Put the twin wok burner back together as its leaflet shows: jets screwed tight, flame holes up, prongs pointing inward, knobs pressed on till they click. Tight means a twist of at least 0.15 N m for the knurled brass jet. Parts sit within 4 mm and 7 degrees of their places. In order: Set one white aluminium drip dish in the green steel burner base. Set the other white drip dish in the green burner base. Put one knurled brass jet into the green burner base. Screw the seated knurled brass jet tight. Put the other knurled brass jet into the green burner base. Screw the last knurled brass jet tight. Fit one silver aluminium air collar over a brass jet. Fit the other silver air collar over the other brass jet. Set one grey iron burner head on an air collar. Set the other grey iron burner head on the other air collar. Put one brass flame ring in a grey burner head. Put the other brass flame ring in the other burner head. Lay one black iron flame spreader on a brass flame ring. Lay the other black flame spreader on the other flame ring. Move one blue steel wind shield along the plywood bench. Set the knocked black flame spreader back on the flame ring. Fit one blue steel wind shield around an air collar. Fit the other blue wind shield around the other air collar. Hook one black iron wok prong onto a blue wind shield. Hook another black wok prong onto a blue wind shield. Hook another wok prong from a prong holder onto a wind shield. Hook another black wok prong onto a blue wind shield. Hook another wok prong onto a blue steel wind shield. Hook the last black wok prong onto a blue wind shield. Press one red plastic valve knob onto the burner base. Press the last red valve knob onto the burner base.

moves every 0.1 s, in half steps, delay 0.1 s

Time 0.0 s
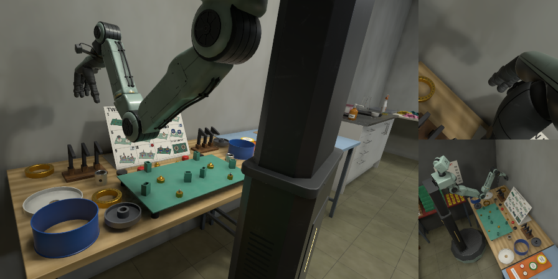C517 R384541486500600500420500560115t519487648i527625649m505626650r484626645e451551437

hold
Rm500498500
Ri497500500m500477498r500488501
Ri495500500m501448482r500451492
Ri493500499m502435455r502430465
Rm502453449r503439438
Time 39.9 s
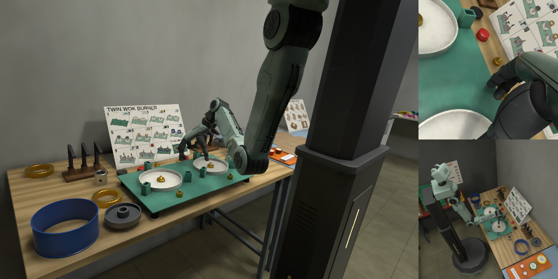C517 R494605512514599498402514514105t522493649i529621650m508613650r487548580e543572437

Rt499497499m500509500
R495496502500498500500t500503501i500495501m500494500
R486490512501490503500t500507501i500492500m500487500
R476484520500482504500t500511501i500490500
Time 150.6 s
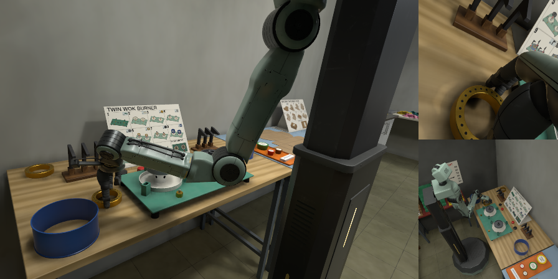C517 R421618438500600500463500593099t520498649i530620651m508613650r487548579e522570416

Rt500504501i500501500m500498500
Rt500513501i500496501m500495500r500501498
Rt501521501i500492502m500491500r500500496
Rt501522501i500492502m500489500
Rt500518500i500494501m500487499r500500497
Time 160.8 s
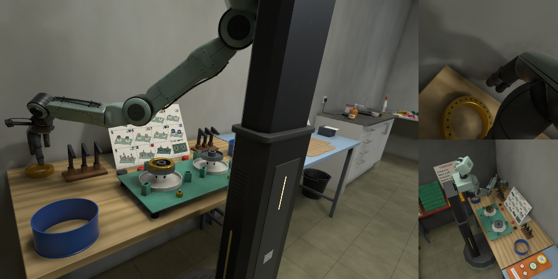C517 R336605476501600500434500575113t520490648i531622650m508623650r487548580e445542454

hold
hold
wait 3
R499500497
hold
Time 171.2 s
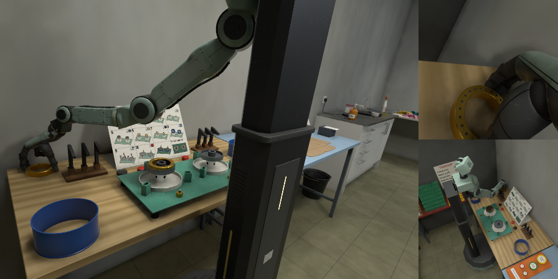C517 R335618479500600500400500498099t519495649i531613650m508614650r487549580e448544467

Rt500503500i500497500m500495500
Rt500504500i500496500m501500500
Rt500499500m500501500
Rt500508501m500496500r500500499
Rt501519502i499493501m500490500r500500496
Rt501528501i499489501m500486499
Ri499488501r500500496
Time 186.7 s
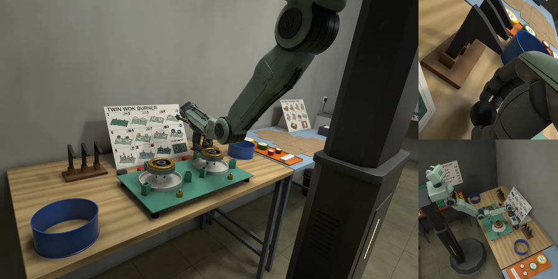C517 R501609558500600500574500567038t520527649i531584650m508584650r487549571e526555461

R509408465498490499500
R513418455498486499500r500501498
R517438440498482499500r500502498
R520454428498478499500
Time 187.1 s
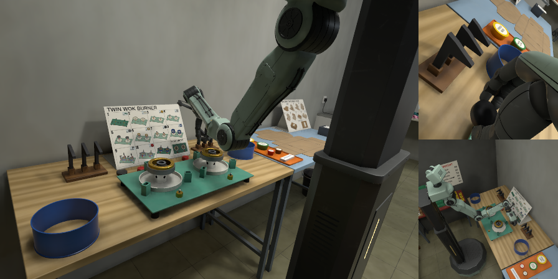C517 R503590550500600501568500573038t520527649i531584650m508584650r487550568e528559456

R522470418498474499500
R525484406498472499500
R528496399498470499500
R529502397498468499500
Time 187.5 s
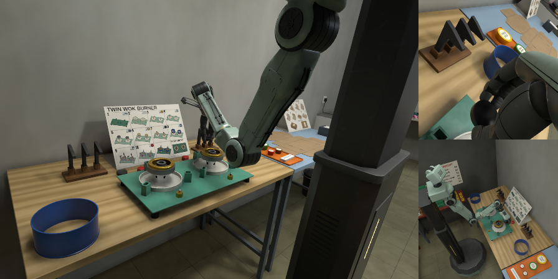C517 R508584531500600501552500586038t520527649i531584650m508584650r487552567e536567441

R527502407498470499500
R522502420498476499500
R514502447498484499500
hold
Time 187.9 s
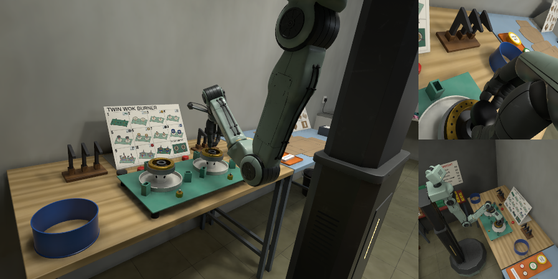C517 R514585512500600501533499594038t520527649i531584650m507584650r487552567e548573422

R501500498
hold
R500500500
hold
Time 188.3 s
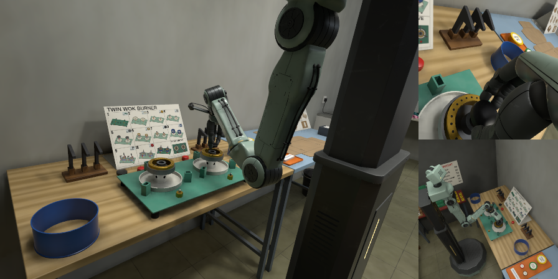C517 R514585511500600500532500595038t520527649i531584650m508584650r487552567e550573420

hold
R500500500
hold
hold
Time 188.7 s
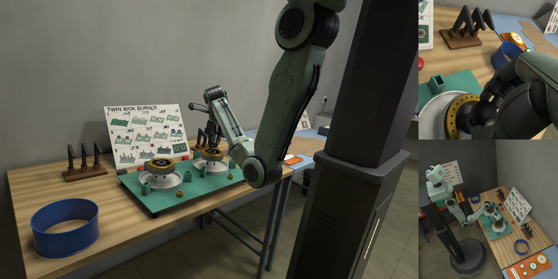C517 R514585510500600500532500595038t520527649i531584650m508584650r487552567e550573420

R501502498
R501512498
R501522498
R501526498
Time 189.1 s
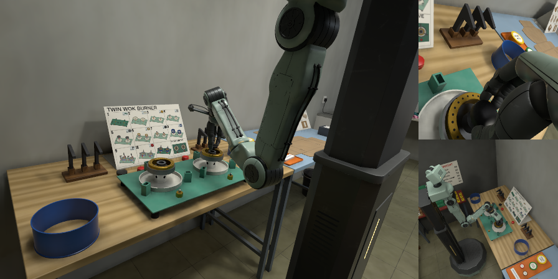C517 R514587510500600500532500595038t520527649i531584650m508584650r487552567e550574420

R500522500
R500512500
R501504498
hold
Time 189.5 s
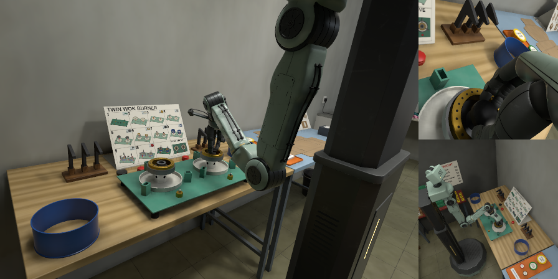C517 R514591510500600500532500595038t520527649i531584650m507584650r487552567e551574418

hold
R498502499t500511498i499493499m500494498
Rt500504499i500498499m500498499
Rt500499500i500501500m500501500
R500500500
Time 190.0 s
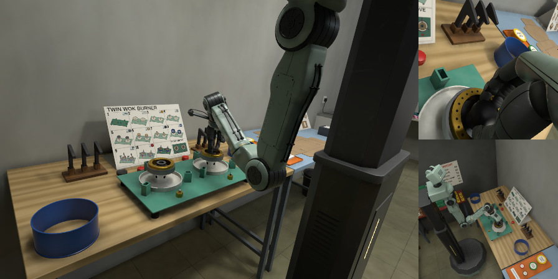C517 R514591510500600500532500595038t519527649i531585650m508585650r487552567e552574417

Rt500498500i500501500m500501500
R500498500i500501500m500501500
Rt501496500i500504500m500503500
R500496500t501491500i500508500m500507500r500498504
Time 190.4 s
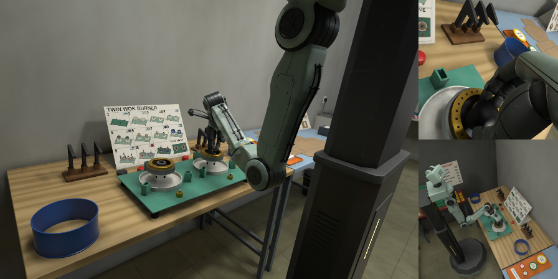C517 R514591510500600500532500595041t519526648i531586650m508587650r487552567e552574417

Rt501488500i500511500m500509500r500497507
R498492499t501487500i500511500m500506500r500497509
R494474499t500496500i500503500r500499507
R484458497t500501500i500499500r500500505
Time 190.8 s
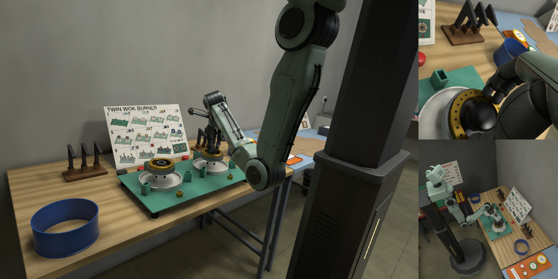C517 R514589510500600500532500595062t520515648i531597650m508595650r487549575e551574418

R452456490i500497500r500500503
R418464482
R400486479t499501500m501500500r500500501
R397506477r500500501
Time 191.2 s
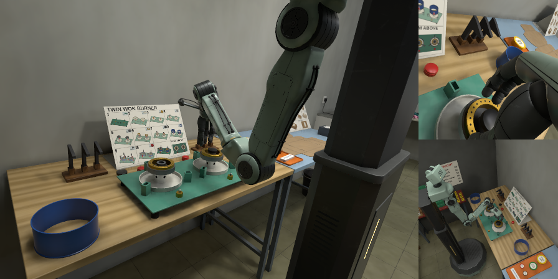C517 R501580507500600501532499595059t520517648i531595650m508595650r487549579e544572424

R398518478
R401524477
R401530477
R399534476
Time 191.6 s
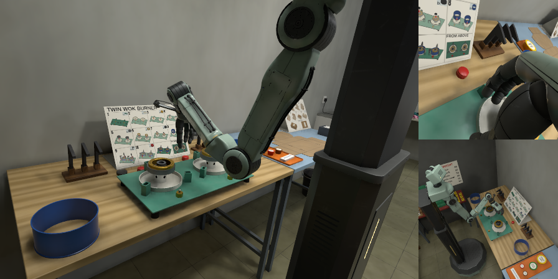C517 R478585502501600500532499595059t519517648i531595650m509595650r487549580e534570427

R400534479
R402534479
R400534479
R401534477
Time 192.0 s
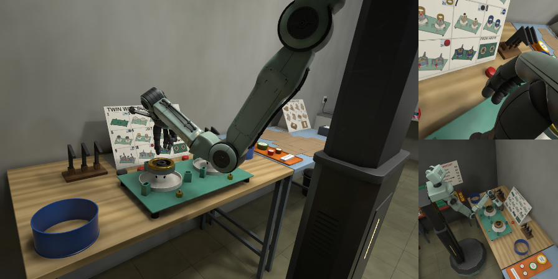C517 R456593497501600500532500595059t519517648i531595650m509595650r487549580e522566429

R401532477
R402532479
R404532480
R408532480
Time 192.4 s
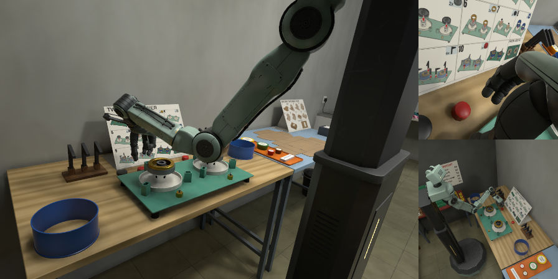C517 R434600492501600500532499595059t519517648i531595650m509595650r487549580e508559430

R418528482
R432522486
R460514491
R488504497
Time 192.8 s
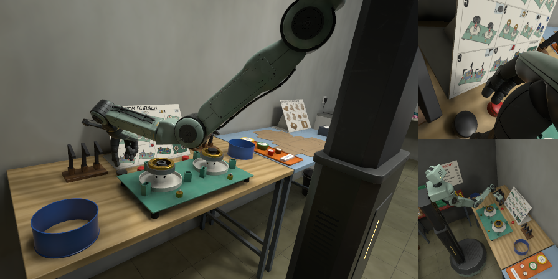C517 R417606488501600500532499595059t519517648i531595650m509595650r487549580e494549431

hold
hold
hold
hold
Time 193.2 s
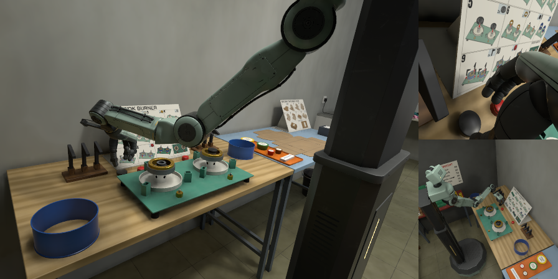C517 R417606488500600500532500595059t519517648i531595650m509595650r487549580e493549431

R499500502
R499500502
hold
hold
R500514500
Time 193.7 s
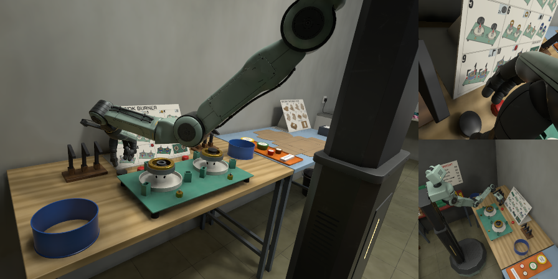C517 R417606488500600500532500595059t519517648i531595650m509595650r487549580e493548431

R500530500
R500542500500498500500
R500546500
R501542498
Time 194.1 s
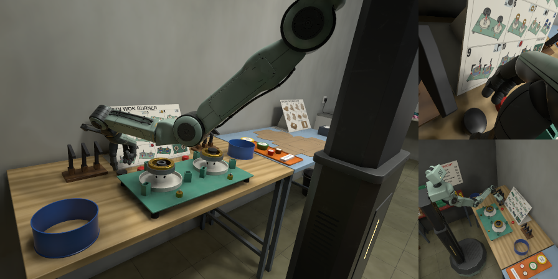C517 R417612488500600500532500595059t519517648i531595650m509595650r487549580e492548431

R501530498
R500516500
hold
hold
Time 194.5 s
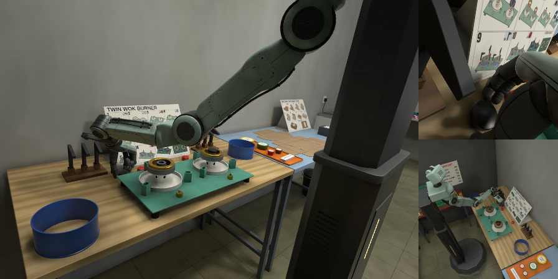C517 R417619488500600500531500595059t519517648i531595650m509595650r487549580e492548431

hold
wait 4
R501498498
hold
R500500500
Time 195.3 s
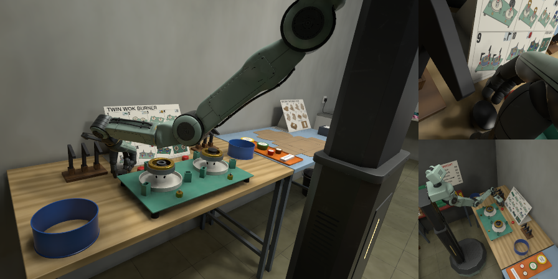C517 R417619488500600500531500595059t519517648i531595650m509595650r487549580e492548431

hold
Rt500503500i500497500m500496500
Rt500505500i500495500m500495500
Rm500495500
Rt500504500i500495500m500495500
Rt500504500i500495500m500495500
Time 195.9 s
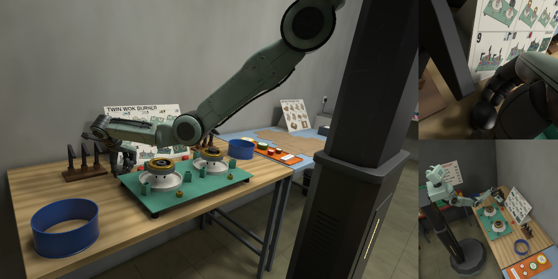C517 R417619488500600500531500595050t519521648i531591650m509590650r487549580e492548431

Ri500495500m500495500
Rt500504500i500495500m500495500
Rt500504500i500495500m500499500
Rt500501500i500499500m500499500
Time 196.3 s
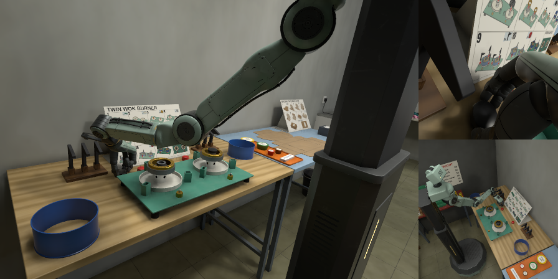C517 R417619488500600500531500595041t519524649i531585650m509585650r487549580e492548431

Rt501507499i500498500m499496499r500500498
Rt501513498i499495499m499493498r500500496
Rt501515497i499493498m500492497
Rt501516497i499491498m500491497r500500496
Rr500500497
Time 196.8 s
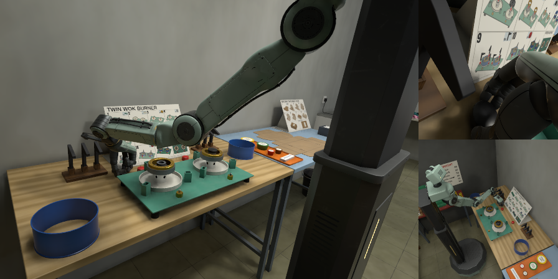C517 R417619488500600500531500595039t520526649i531584650m508584650r487549576e492548431

R503484499r500500497
R508458497500498500500r500501497
R514440493500494500500
R524438489500490500500m500492498r500501497
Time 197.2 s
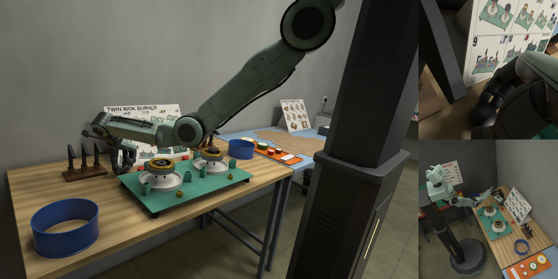C517 R417615488500600500531500595038t520526649i531583650m508583650r487549573e494549430

R530440487500488500500
R536444483500484500500t500516497r500501497
R544448478499480497500
R550452476499478497500
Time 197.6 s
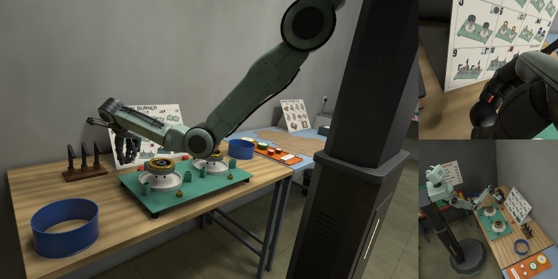C517 R424601485499600500521500598038t520526649i531583650m508583650r487550569e503557427

R555454474500476500500r500501499
R563456471500474500500
R568458468499472497500
R574460465499468497500
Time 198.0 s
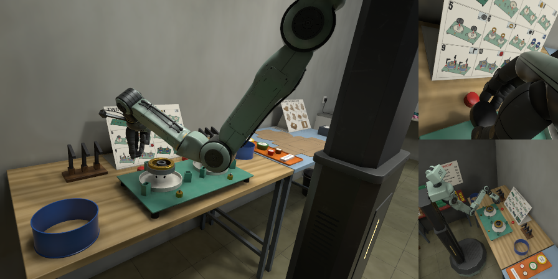C517 R436591479499600500503500600038t519526649i531583650m508583650r487551568e516565423

R578460462500466500500
R582466461500466500500
R579478462499466497500
R563502471499472497500
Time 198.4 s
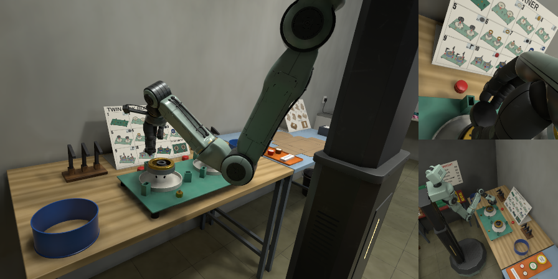C517 R453582470499600501478499597038t519526649i531583650m508583650r487552568e534571418

R544522480498482499500
R520520489498492499500
hold
hold
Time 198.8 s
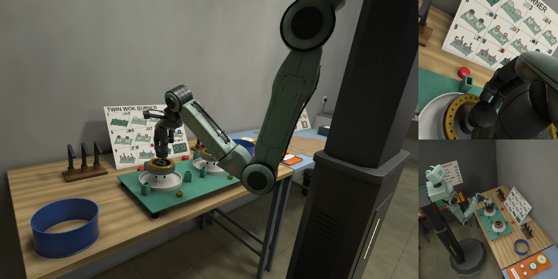C517 R463584466500600500463500593038t519526649i531583650m508583650r487552568e547574413

hold
R499510502
R501524503
R502528501
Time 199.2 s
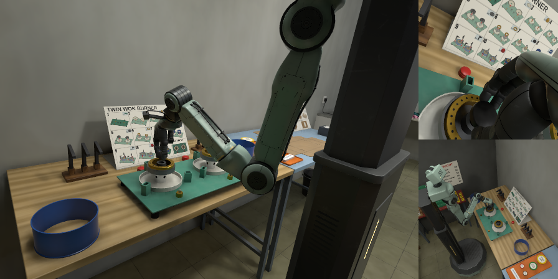C517 R463586466500600500463500593038t519526649i531583650m508583650r487552568e547574413

R500524500
R500514500
hold
hold
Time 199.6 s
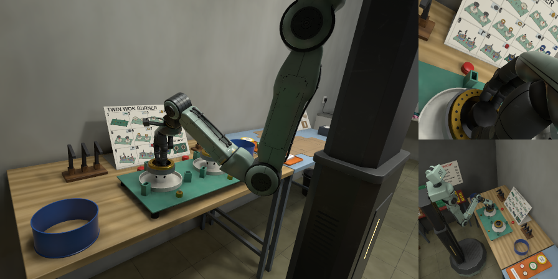C517 R463591466500600500464500593038t519526649i531583650m508583650r487552568e549574412

R500500500t501512498i499495499m500494498
R500502500t500504500i500498500m500498500
Rt500499500i500501500m500501500
R500498500
Rt500499500i500502500m500501500
R500498500t500499500m500501500
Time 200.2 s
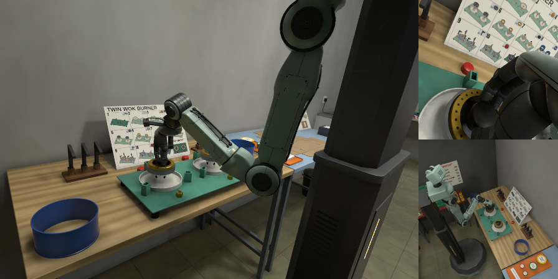C517 R463591466500600500464500593040t519525649i531584650m508585650r487552568e549574412

Rt500497500i500504500m500503500
R500496500t500493500i500509500m500509500r500499503
R500496500t501491500i500511500r500497507
R500494500t501492500m500505500r500497508
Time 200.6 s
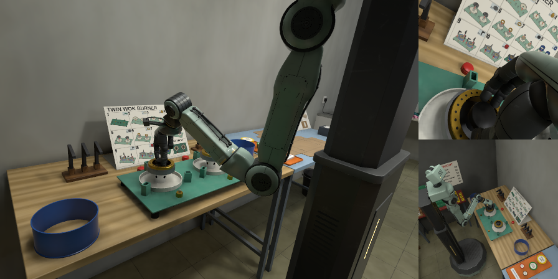C517 R463590466500600500463500593046t519523649i531587650m508589650r487551568e549574412

R500488500t500499500i500502500r500498508
R500480500t500502500i500499500r500500505
R500474500t500503500i500498500r500500503
R500474500r500500502
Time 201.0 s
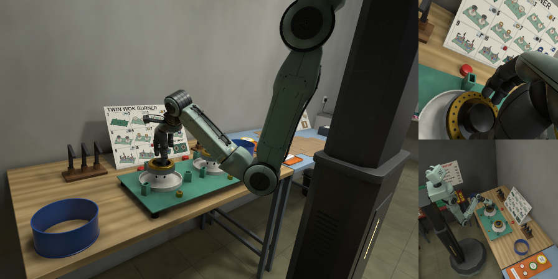C517 R463587466500600500464500593058t520517649i531595650m508594650r487548578e548574413

R500484500
hold
hold
R500500500
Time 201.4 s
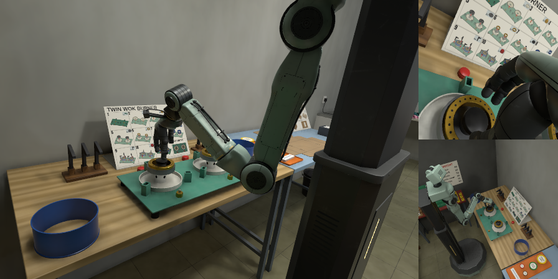C517 R463584466500600500464500593056t520519649i531593650m508594650r487548580e546574414

R498498495500498500500t500502500i500498500m500497499
R491496475504494502500t500505500i500495500m500494499
R482494451507488503500t500508500i500492500m500491500
R472500425511484505500t500510500i500490500m500490500
R466506407513480506500t500511500i500489500m500489500
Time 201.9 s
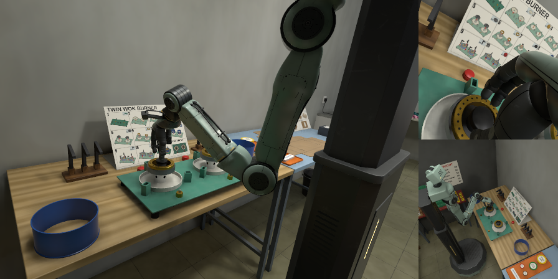C517 R461583460499600503459497591046t520523649i531589650m508588650r487548580e547574412

R464512402512478507500t500510500i500490500m500495500
R464514402511478509500t500503500i500495500m500495500
R464516402511478509500t500504500i500497500m500497500
R464518402509476508500t500502499m500498499
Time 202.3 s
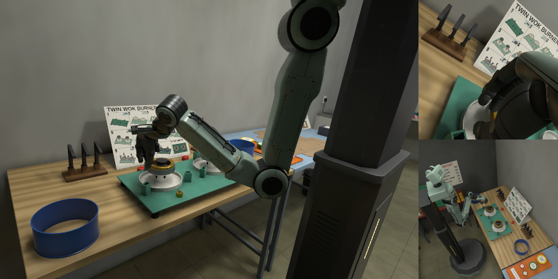C517 R453585440492599513446485583024t520534649i531577650m508579650r487548580e553574409

R463518404509476508500t500507498i499496499m500497499r500501498
R463518404509478510500t499501500i500499500m500499500r500501500
R464518402508478512500t500503500i499498500m500498500r500500499
R464518402508476512500t501507498i499497499m500497499r500500497
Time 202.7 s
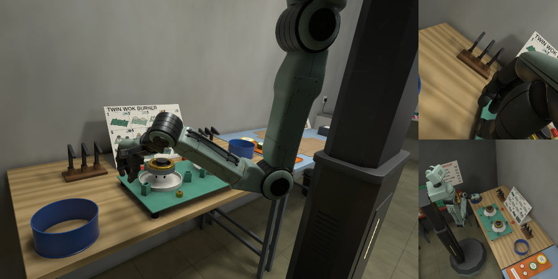C517 R444588418483597520434474571017t520539648i531574649m508575649r487549579e554574409

R465518404508476512500t500499500i500501500m500500501r500499501
R465518404508478512500m500502501
R463518404508478512500t499494502m500502501
R464516406508478512500
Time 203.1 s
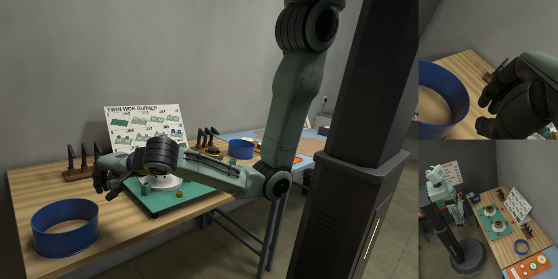C517 R436592397471593523426463556016t520539648i530574650m508575650r487548579e552574407

R470516419504480511500
R475512437502484510500
R486506466
R496502489499496502500
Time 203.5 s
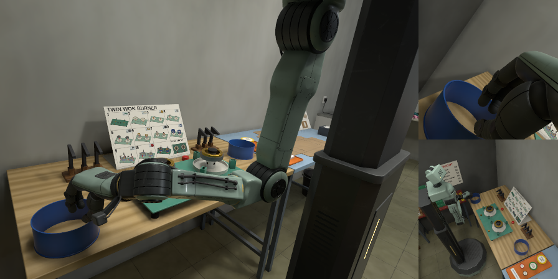C517 R429595379460589523422454543020t519536649i531575650m508576650r487548580e548574403

hold
hold
hold
hold
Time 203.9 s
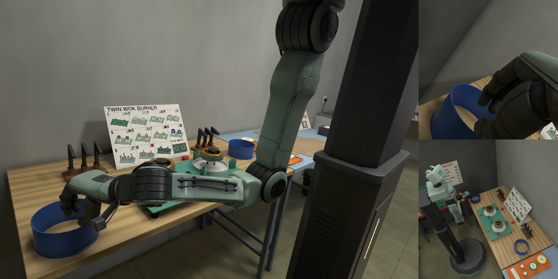C517 R428595377459588522422453542020t519536649i531575650m508576650r487548580e548574403

R499524502
R501548503
R501554503
R500548500499502502500
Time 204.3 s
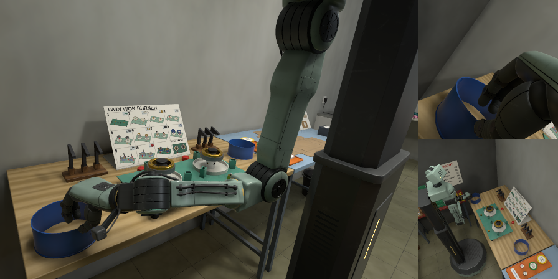C517 R428602377459588522422453542020t519536649i531575650m508576650r487548580e549574404

R500530500
hold
R502500501
hold
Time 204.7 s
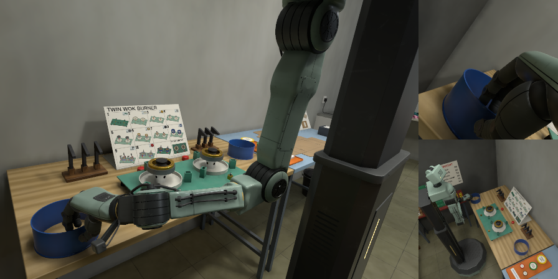C517 R428607377458588523423453543020t519536649i531575650m508576650r487548580e549574404

Rt500505501i498497500m498497501
Rt501511498i498493498m498493497
Rt502513497i498493498
Rt502515496i499493498m499493497
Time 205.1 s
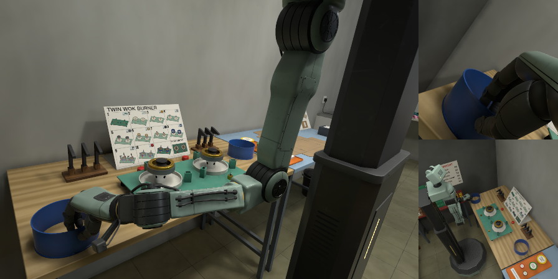C517 R428607378459588522423453543009t520543649i529571649m506571649r487548580e549574404

Rt502514496i499493498m499494497
Rt501514495m500494497
Rt501515494i499493497m500494496
hold
Rm500494497
Rt501513495
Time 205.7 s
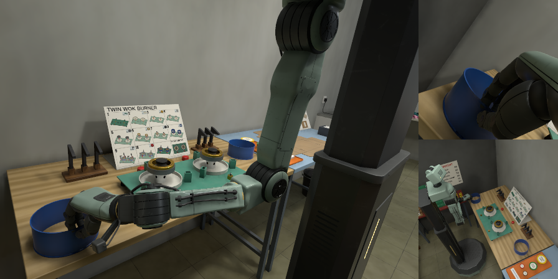C517 R428608378459588522423453543000t521549647i528570648m505566646r487548580e549574404

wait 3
R502474501
R504446506500502500500
R513426521500508500500
R520418539502514501500
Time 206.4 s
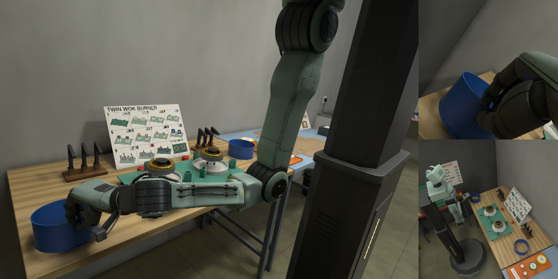C517 R429600379459589523423454544001t521549647i528571649m505568647r487548580e549574404

R528422556503520503500m500494497
R534432567503526503500
R538442573504530502500
R538448578504530502500
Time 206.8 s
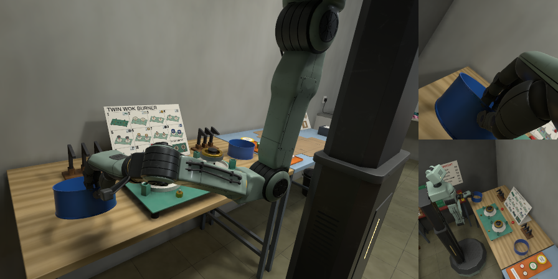C517 R436584392463588529432453555002t521549647i528571649m505569648r487548580e550574405

R539452580504532502500
R542456584504532502500i500494498
R542462584506532502500
R542466584506534502500
